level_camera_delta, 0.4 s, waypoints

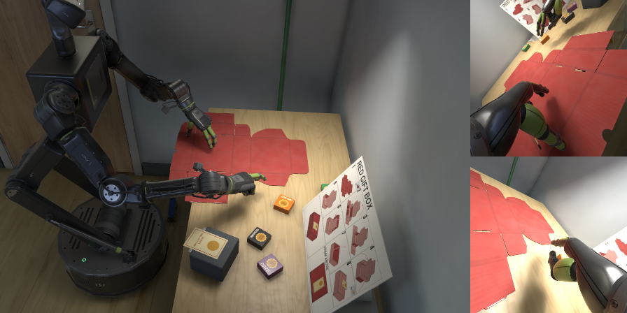R 48 1055 980, 20 96 18, 75 -27 60, 39, tips 23 75 100, 23 121 117, 4 136 115, -10 38 59, -21 38 54. L -123 1068 1281, 1 100 -1, -85 1 52, 96, tips 15 12 123, 23 -106 124, 6 -106 125, -10 -40 66, -22 -39 60. Base. Camera 1888, 1 67 74, 100 -2 0

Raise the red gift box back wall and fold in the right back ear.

R501502501500500500496t502509489i501509494m500503499r500500500l501500500 L501507501t500500500i500500500m500500500r500500500l500500501 B500500500
